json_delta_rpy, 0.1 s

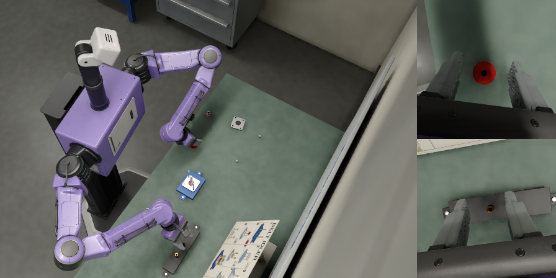R 491 -249 110, 45 -6 -89, -13 -99 0, 48. L 334 204 73, 26 51 -82, 89 -46 0, 61. Base. Camera 706 -690 1775, -16 47 -87, 92 38 4

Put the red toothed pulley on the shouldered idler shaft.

{"left": {"position": {"x": 0.1, "y": 0.1, "z": -1.3}}}
